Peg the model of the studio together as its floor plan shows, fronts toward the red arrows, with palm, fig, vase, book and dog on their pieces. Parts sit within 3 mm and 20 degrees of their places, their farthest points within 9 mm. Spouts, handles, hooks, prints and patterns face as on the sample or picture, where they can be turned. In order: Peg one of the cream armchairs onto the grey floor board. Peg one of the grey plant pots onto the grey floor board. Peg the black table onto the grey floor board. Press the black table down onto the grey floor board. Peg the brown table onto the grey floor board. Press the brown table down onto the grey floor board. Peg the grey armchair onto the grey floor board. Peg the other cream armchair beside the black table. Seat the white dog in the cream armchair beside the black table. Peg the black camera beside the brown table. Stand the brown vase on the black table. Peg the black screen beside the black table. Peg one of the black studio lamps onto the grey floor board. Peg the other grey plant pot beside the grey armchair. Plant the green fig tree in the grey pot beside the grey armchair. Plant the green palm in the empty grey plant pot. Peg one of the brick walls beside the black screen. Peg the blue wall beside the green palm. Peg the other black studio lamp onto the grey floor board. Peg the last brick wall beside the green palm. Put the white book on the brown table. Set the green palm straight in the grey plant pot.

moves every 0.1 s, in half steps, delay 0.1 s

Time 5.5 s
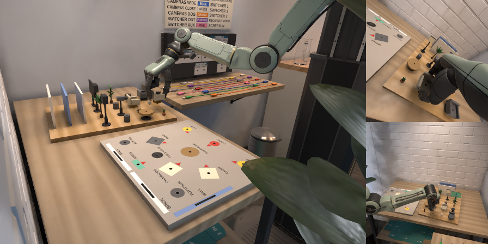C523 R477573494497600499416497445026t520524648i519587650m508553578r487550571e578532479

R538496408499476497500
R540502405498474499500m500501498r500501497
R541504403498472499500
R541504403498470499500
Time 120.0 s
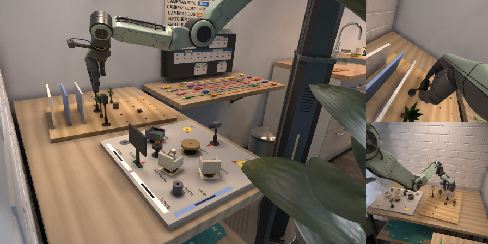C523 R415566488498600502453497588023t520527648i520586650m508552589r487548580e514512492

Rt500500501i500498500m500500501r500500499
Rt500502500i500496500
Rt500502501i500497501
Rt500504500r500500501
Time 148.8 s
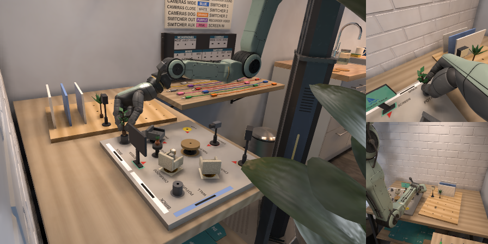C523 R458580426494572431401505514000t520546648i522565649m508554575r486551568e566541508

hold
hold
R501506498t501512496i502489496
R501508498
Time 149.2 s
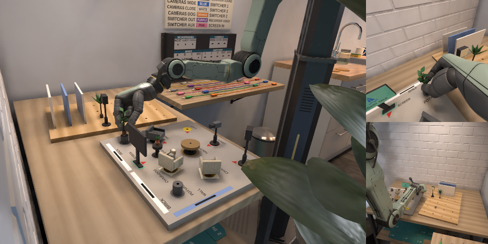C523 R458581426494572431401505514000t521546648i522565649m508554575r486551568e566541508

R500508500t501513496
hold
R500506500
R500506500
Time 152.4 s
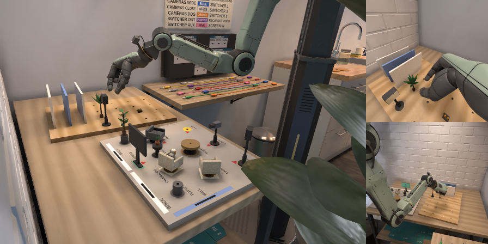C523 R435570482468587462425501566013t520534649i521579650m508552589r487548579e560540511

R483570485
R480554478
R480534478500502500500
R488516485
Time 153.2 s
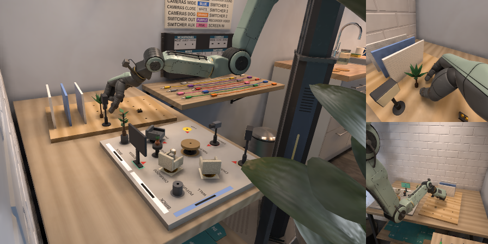C523 R430585478466587465428500570013t520534649i521579650m508552589r487548579e555539508

R484514481
R479516477
R480514478t500502500
R486510484t500501500
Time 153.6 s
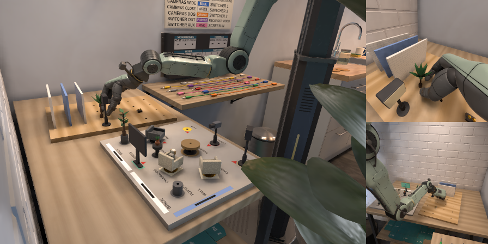C523 R427588474466588465428500570013t520534649i521579650m508552589r487548579e550537506

R491506492t500505499i500498500
Rt500501500i500501501
R498500499i500498501
Rt500503499i500497499
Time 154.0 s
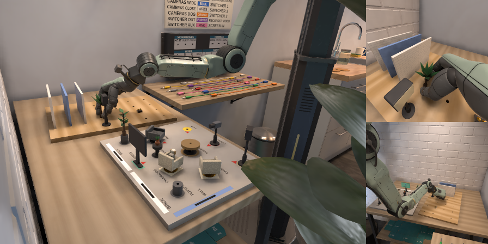C523 R425589472466587465428500570010t520537649i521579650m508552589r487548579e549536505

Rt500501500i500498500
Rt500504500i500496500
hold
Rt500504500i501494500
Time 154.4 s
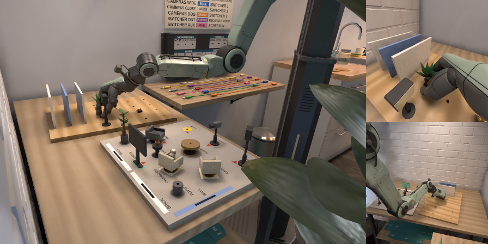C523 R425589472466587465428500570006t520539649i521576650m508552589r487548579e549536505

Rt500504500i501494500
Rt500504500i501494500
Rt499499500
Rt500504498i500496498
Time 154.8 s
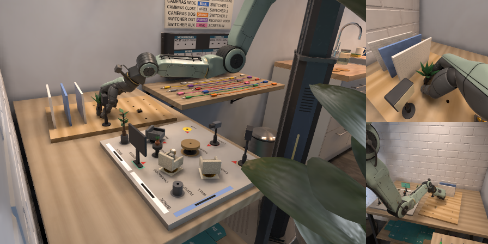C523 R425589472466587465428500570001t520541649i522570651m508552589r487548579e549536505

Rt501509497i501492497m500500497r500500497
Rt502513496i502490496m500500496r500500496
hold
R500496500t501511497m500500496r500500497
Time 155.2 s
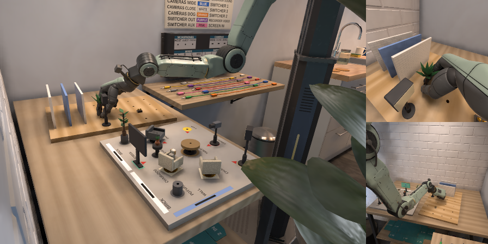C523 R425589472466587465428500570000t520542648i522569650m508552586r487548576e549536505

R500478500m500500496r500500497
R500456500m500500496r500500497
R500430500m500500496r500501497
R501412498m500500496r500501497
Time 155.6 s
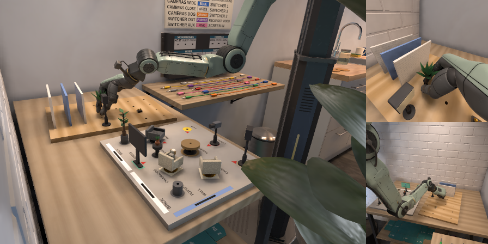C523 R425582472466587465428500570000t520543648i522569650m508552582r487548573e549536505

R501400498
R504398493500498500500m500501497r500501497
R514402481
R526414466
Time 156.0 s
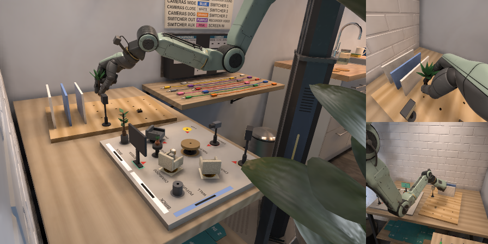C523 R426560471466587465428500569000t520543648i522569650m508553578r487550569e547535503

R538434446501498498500t502510497m500501498r500502498
R550458430
R558484421500496500500
R560502417
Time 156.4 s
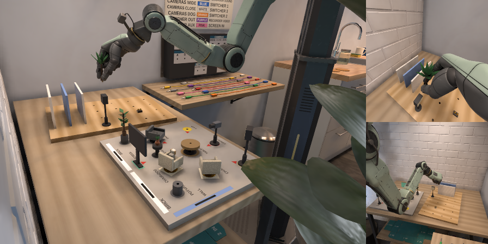C523 R435548459467587465427500569000t520543648i522569650m508554575r486552567e549535498

R562510416
R563512417498498499500
R562514419498496499500
R560514417
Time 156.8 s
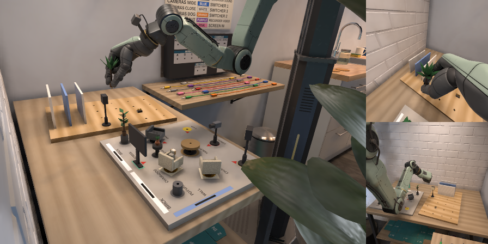C523 R449550440467587464426500567000t520543648i522569650m508554575r486552567e554536494

R560512417501496498500
R560512417
R560514417
R560512417498496499500
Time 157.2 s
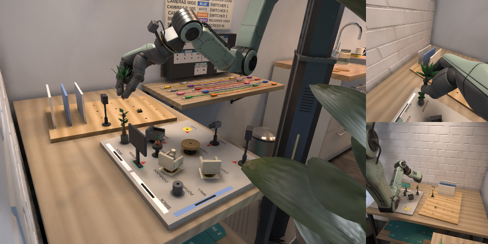C523 R462553422468588464425499566000t520543648i522569650m508554575r486552567e558535487

R562512419
R562512419
R560512417500496500500
R560512417
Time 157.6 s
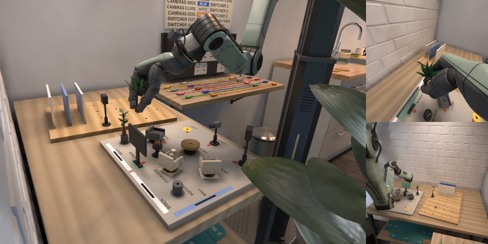C523 R476556404468587463424500565000t520543648i522569650m508554575r486552567e561533479

R562512419
R562512419498498499500t503511497i501490497
R560512417498496499500
R559516419
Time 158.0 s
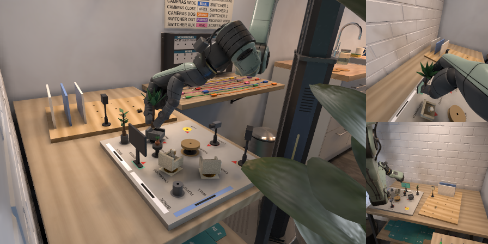C523 R490559386469587462423500563000t520543648i522569650m508554575r486552567e564528468

R556528424501498498500
R550544434
R537562452498498499500
R522572471498498499500
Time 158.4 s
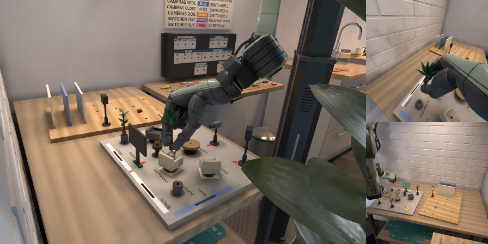C523 R502567370469588463422499563000t521543648i522570650m508554575r486552567e567522458

R510562487
R503544499
R499522502
R499508502
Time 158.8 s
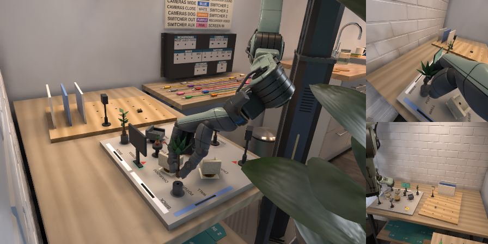C523 R504579367470587462422500562000t521543648i522570650m508554575r486552567e567520456

hold
hold
R500500500
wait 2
R500500500502498504500t501510497i501489496
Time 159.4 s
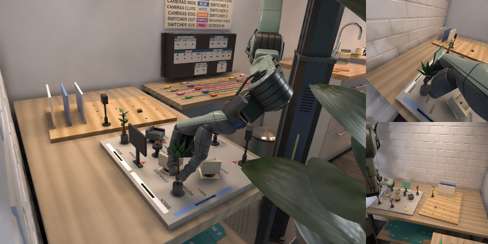C523 R504579367470587462422500562000t521543648i522570650m508554575r486552567e567520456

R501502498504498505500
R502504497506500506500
R502504497506500506500
R501506498502500504500
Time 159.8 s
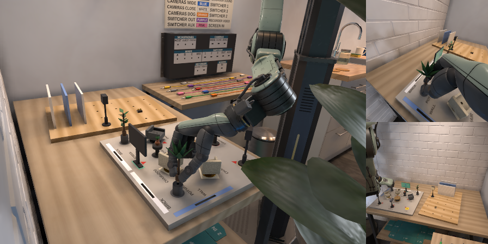C523 R504580367466588465421494561000t521543648i521569650m508554575r486552567e568519454

R500508500
R502508501
R502506501
R500504500
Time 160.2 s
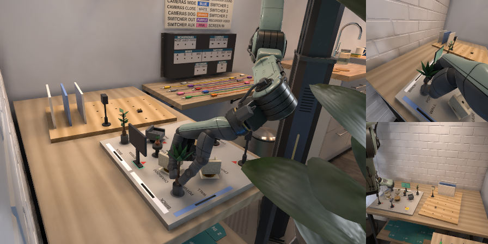C523 R504581367466587465421494561000t521543648i521569650m508554575r486552567e568518453

R500504500
hold
hold
Rt500512496i502487496
R500506500t500513496i502486495
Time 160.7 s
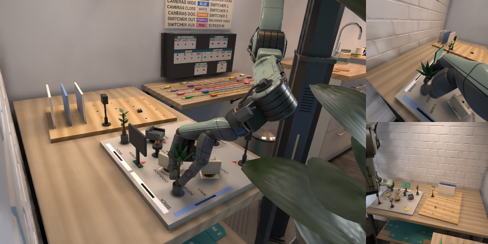C523 R504582367466587465421494561000t521543648i521569650m508554575r486552567e568518453

R500508500
Rt501513496
R499506502
hold
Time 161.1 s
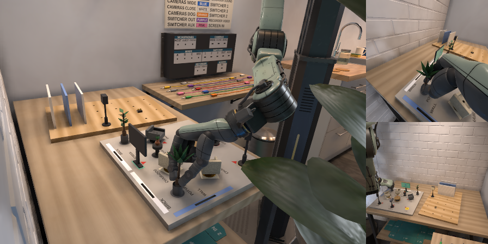C523 R504582367466587465421494561000t520543648i522569650m508554575r486552567e568518453

hold
hold
Rt500507498i501493498
R500502500t501500500i500499500
Rt500499500i500501500
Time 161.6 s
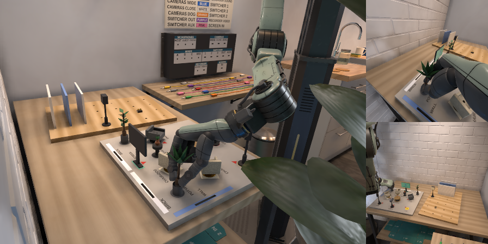C523 R504582367466587465421494561000t520543648i521570650m508554575r486552567e568518453

R502500501
Rt500499500i500501500
R502498504
R512490515t500495500i499505500m500500501r500500501
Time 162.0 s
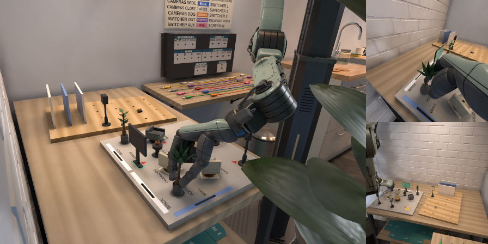C523 R504582367466587465421494561003t521541649i521571650m508554575r486552567e568519454

R526480530t499491500i499509499m500500502r500498505
R536472544t499493500i499508499m500498508r500498506
R539462548t499500500i500501500m500499506r500499506
R527446533503498499500t499500500i500500501m500499509r500499507
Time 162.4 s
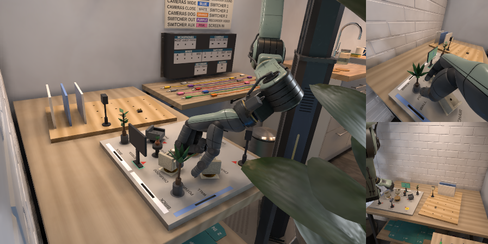C523 R511576375466587465421494561013t520534649i521579650m508553581r487550573e572527464

R508434517504496498500t500501500i500501500m500500508r500498507
R485434512504494498500t500501500i500499500
R464442520507490497500t501500500
R440456536509486496500t500504499i500494499r500501500
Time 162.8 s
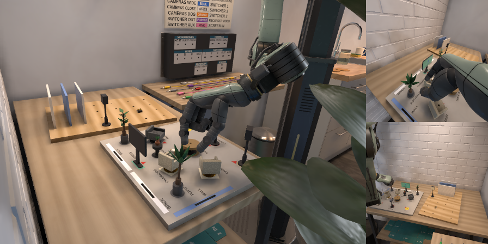C523 R509563379470589466418494557011t519536649i521578650m508552589r487548580e572529468

R420468549510484495500t500501500i500499500r500501500
R410480555510484495500t500502500i500498500
R406490557512482496500t501506499i501494499m500500498r500500498
R407496555513480494500t500499500i499500500m500500501r500499500
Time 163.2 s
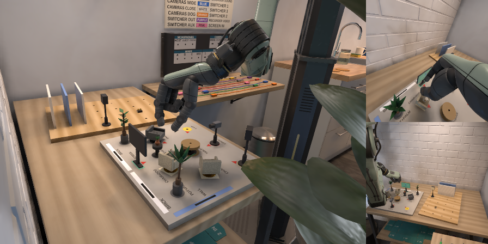C523 R490558391478593470411493545006t520538648i521575650m508552589r487549579e564531474

R409494556515480495500i500502500m500500501
R409494556514478497500
R409494556514478497500r500500501
R409494556515478498500
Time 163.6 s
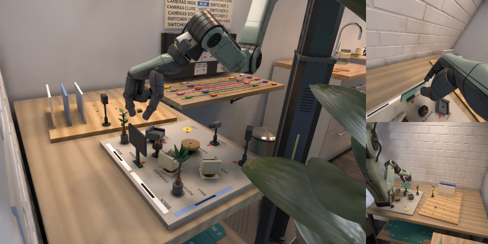C523 R471557404487597478404493529009t519536648i521576650m508553590r487548579e555531479

R410496555517476499500
R410496555517476499500
R410496555517476499500
R410494555516476501500
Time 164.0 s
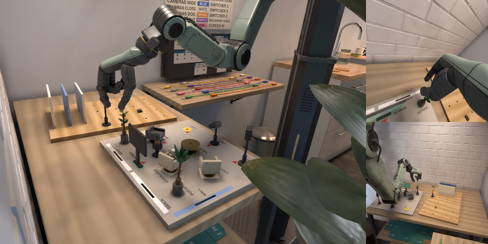C523 R451556416492599489401493509009t519536648i521576650m508553590r487548580e545528481

R411496556518476502500
R411496556518476502500
R411496556517478503500
R411496556516478505500
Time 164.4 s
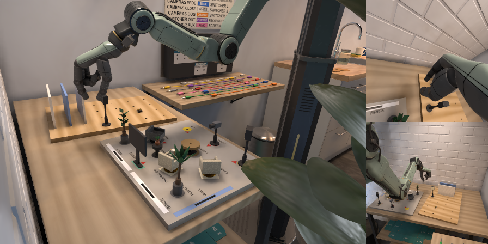C523 R431556429492600501401492490009t519536648i521576650m508553590r487548580e533523484

R412496554514478504500
R412496554514478504500
R412496554514480504500
R412496554513480506500
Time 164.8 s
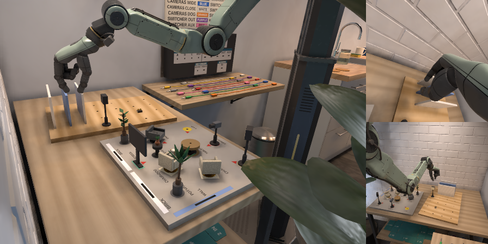C523 R411555441489599510404492473009t519536648i521576650m508553590r487548580e520516487

R411496556512480507500
R412496554512484507500
R416496552510486506500
R429496543507488504500
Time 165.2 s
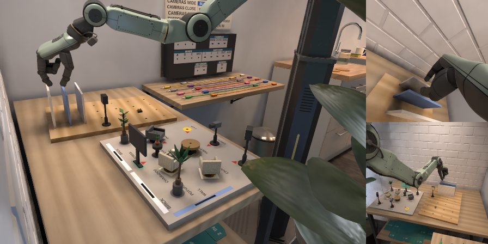C523 R391554454483597517409491460009t519536648i521576650m508553590r487548580e507504490

R446500535504490505500
R470512519502494504500
R489524507
R498520499
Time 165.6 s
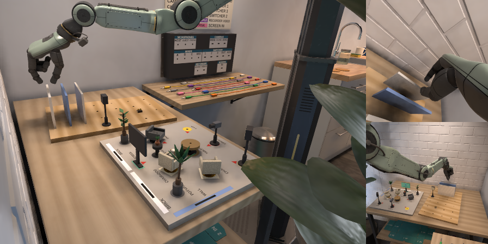C523 R383556459481596519411491456009t519536648i521576650m508553590r487548580e501497492

R499508497
hold
hold
hold
R501516498
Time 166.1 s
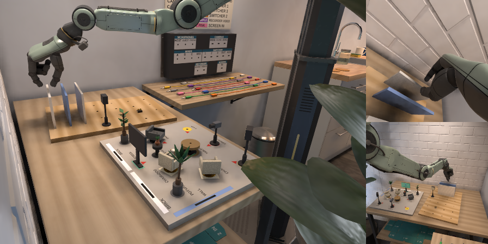C523 R383557459481596519411491456009t519536648i521576650m508553590r487548580e501497492

R501530498t500501500
R501534498t500500501i500499500
R500530500t500503499i500497499m500500499r500500499
R502524501t500501500i499500500m499500500r500501500
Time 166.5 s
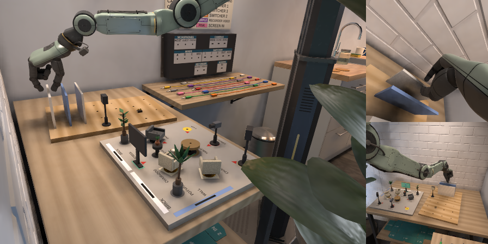C523 R383563459481596519411491456009t519536649i521576650m508553590r487548580e500495492

R502516501t500504500i500498501r500501500
Ri500498501r500500501
Rt500503500i501496500
Rt500502499i500496499m501500500r500499500
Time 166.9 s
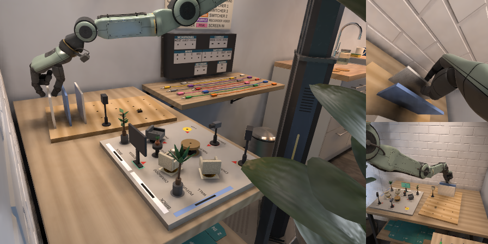C523 R383566459481596519411491456004t520540649i521574650m507552590r487549580e499494492

R500500500t500506498i501493498m501500497r500500497
Rt500502500i500498500m501500500r500500499
Rt500501501i500498501
Rt500496501i500503501
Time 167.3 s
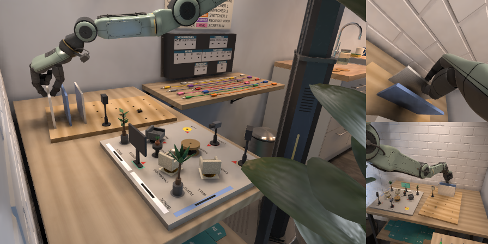C523 R383566459481596519411491456000t520544648i522569650m508552589r487548578e499494492

Rt500503499i500496499m499500499
Rt501509498i502490497m500499496r500500497
Rt500503500i500497500m499500500r500500501
Rt500499500i500501500r500500501
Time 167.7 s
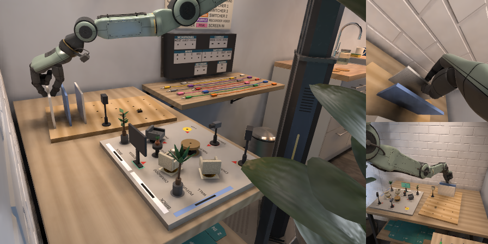C523 R383566459481596519411491456000t520545648i522567650m508552587r487548578e499494492

Rt500503499i500497499m500500501r500500501
Rt501508497i502492497m501500496r500500496
R500496500t501509497i502491497r500500496
R500478500t501510497i502491497m500500496r500500496
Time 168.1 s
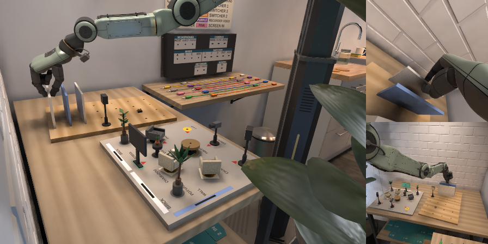C523 R383566459481596519411491456000t520545648i523566649m508552585r487548576e500495492

R500456500i501491497m500500496r500500497
R500430500t501509498m500500496r500500497
R502410501m500500496r500501497
R502398501m500500496r500501497
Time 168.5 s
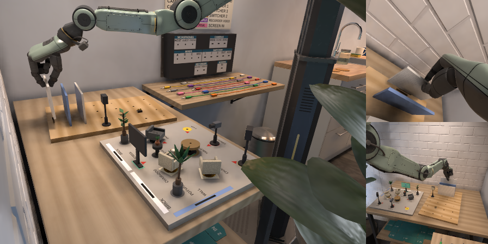C523 R383552459480596519411490456000t520545648i522566650m508552581r487549573e502498492

R504398498501498498500
R515404488m500501497r500501497
R531414477500498500500
R552438462500498500500
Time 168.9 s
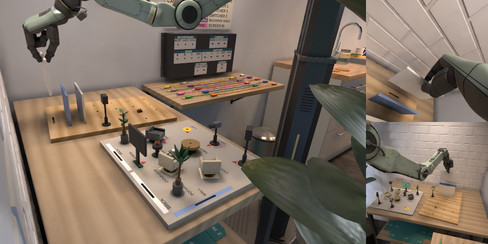C523 R387531456480596518412490454000t520545648i522566650m508553577r487550569e502498491

R567464449501498498500m500501498r500501498
R576492441501498498500
R580512439501496498500
R583522438
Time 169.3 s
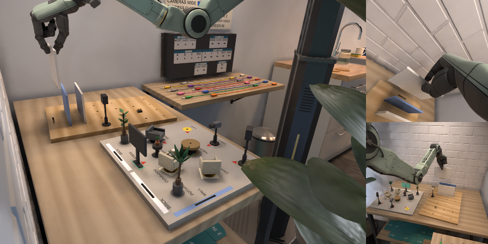C523 R405529443479596518413490452000t520545648i522566650m508554575r486551567e511507486

R583524438501498498500
R583526438501498498500
R581526437501496498500
R581526437
